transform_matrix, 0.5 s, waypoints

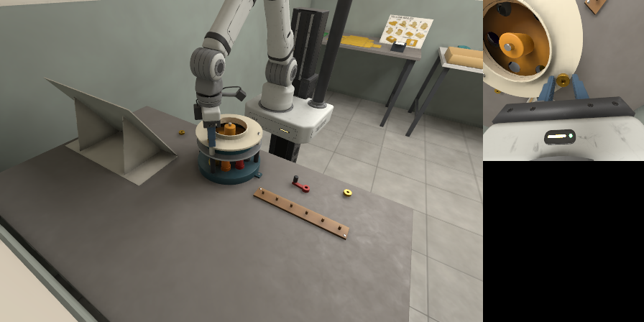R 550 39 169, 0 0 -100, 68 73 0, 34. Base. Camera 993 458 578, -64 -44 -63, -59 80 5
matrix: -0.732 0.682 -0.004 0.550 0.682 0.732 0.002 0.039 0.004 -0.001 -1.000 0.169; gripper: 0.034
base: 0.000 0.000 0.000

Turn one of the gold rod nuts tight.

matrix: -0.802 0.597 0.002 0.550 0.597 0.802 -0.003 0.039 -0.003 -0.002 -1.000 0.168; gripper: 0.000
